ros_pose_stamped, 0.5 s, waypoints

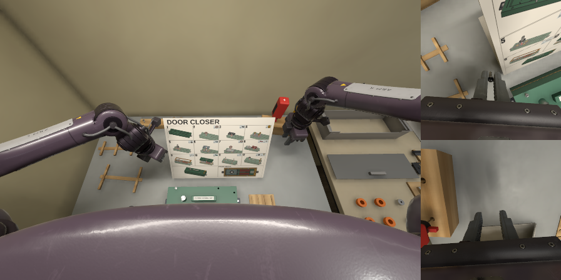R 496 -338 121, 0 0 -100, -100 -1 0, 30. L 403 202 154, 18 -9 -98, -49 -87 -1, 10. Base. Head 0 60. Camera 122 0 769, 50 0 -87, 0 -100 0
right_pose: {position: {x: 0.4959, y: -0.3379, z: 0.1215}, orientation: {x: 0.712, y: -0.703, z: -0.002, w: 0.001}}
right_gripper: {position: 0.0298}
left_pose: {position: {x: 0.4033, y: 0.2021, z: 0.1537}, orientation: {x: 0.962, y: -0.251, z: 0.100, w: 0.022}}
left_gripper: {position: 0.0097}
base: {forward: 0.0000, left: 0.0000, turn_left: 0.000}
head: {pan: 0.000, tilt: 1.049}

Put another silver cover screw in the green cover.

right_pose: {position: {x: 0.4963, y: -0.3386, z: 0.1208}, orientation: {x: 0.712, y: -0.702, z: -0.002, w: 0.001}}
left_pose: {position: {x: 0.3114, y: 0.0398, z: 0.1576}, orientation: {x: 0.901, y: -0.423, z: 0.090, w: 0.044}}
left_gripper: {position: 0.0000}
head: {pan: 0.000, tilt: 1.047}
